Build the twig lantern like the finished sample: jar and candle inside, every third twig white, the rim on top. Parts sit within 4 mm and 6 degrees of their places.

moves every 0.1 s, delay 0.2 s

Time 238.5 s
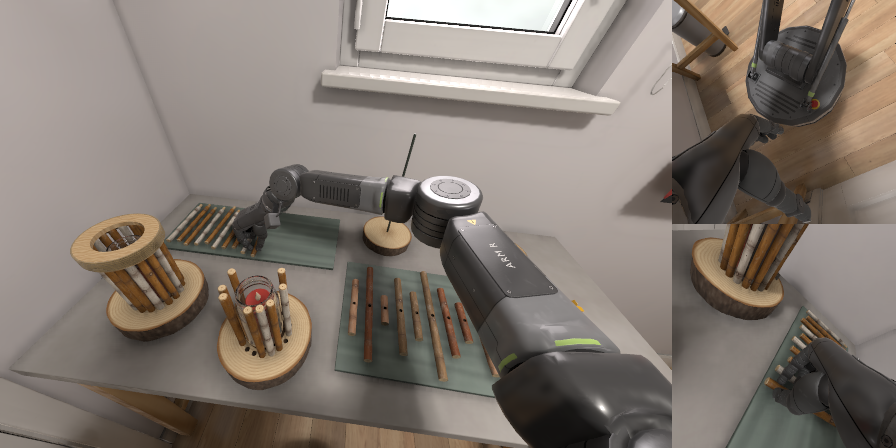C540 R454615354500600500400500504000t515538625i516558626m507543570r490540563l478540557e550556326 L425657232452588496412452502096t515512623i521394624m504394625r487393622l472396602e384596175 E476532

Rt500501500i500499500
R501500498t500499500i500501500
Rt500499500i500502500
Rt500498500i499503500
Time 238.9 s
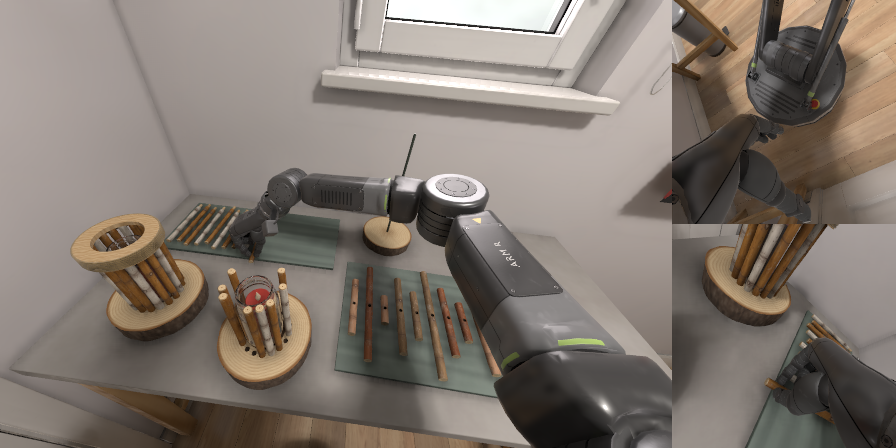C540 R454615350500600500400500504000t514538625i516558626m507543570r490540562l478540556e551555326 L425657232452588496412452502096t515512623i521394624m504394625r487393622l472396602e384596175 E476532

R501500500t500497500i499503500
Rt500494500i499505500m500500501r500500501l500500501
Rt501494500m500500502r500500502l500500502
Rt501496500i500502500
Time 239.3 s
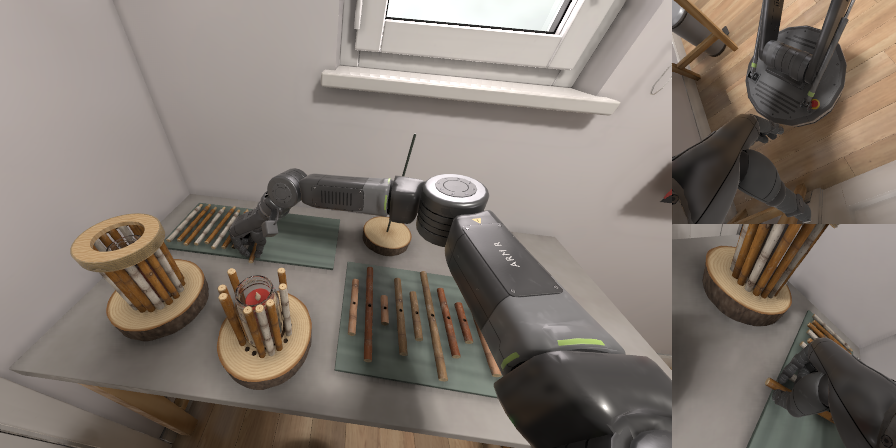C540 R454615350500600500400500504002t514535625i515561626m507543570r490540562l478540556e551555326 L425657232452588496412452502096t515512623i521394624m504394625r487393622l472396602e384596175 E476532

Rt501499500i500499500m499500502r500500502
R501499499m499500502r500500502l501500501
R501498494m500500502
R501499490m500500502l501500501
R501500491
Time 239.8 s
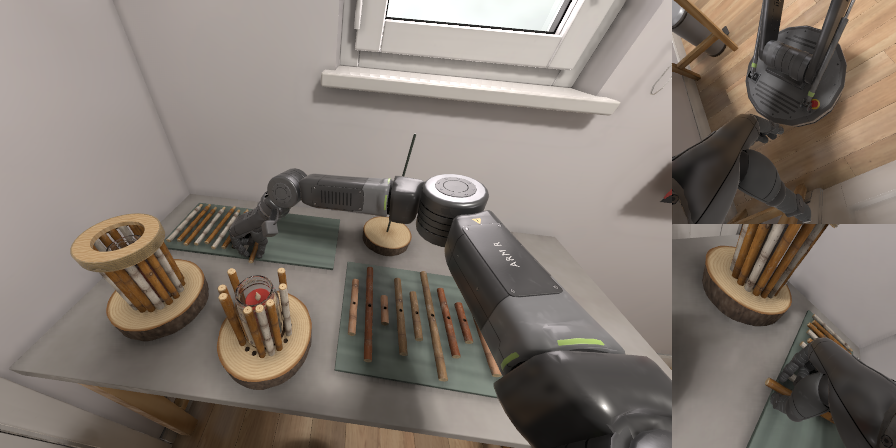C540 R454615350500600500400500504007t515531625i515563626m506543573r490540565l478540558e551555326 L425657232452588496412452502096t515512623i521394624m504394625r487393622l472396602e384596175 E476532

R501503496
R500503499
hold
R500500499
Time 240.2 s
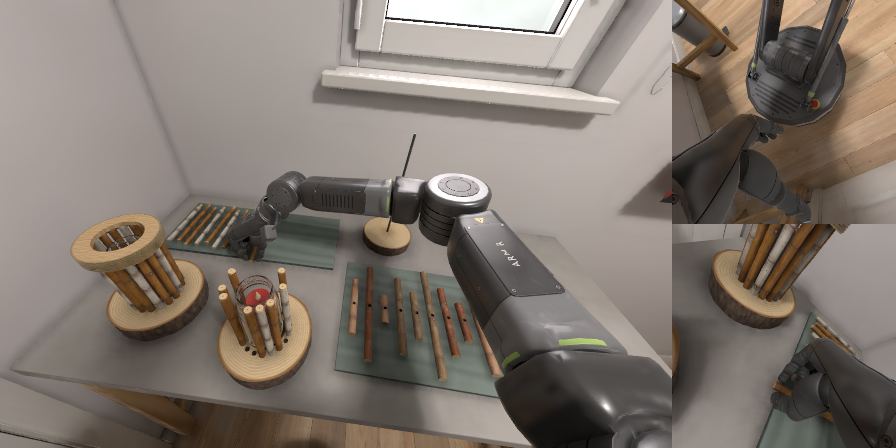C540 R454616348500600500400500504007t515531625i515562626m506543574r490540566l479540559e551556326 L425657232452588496412452502096t515512623i521394624m504394625r487393622l472396602e384596175 E476532

hold
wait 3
Rt500504500i500496500
Rt500506500i501494500
Ri501494500
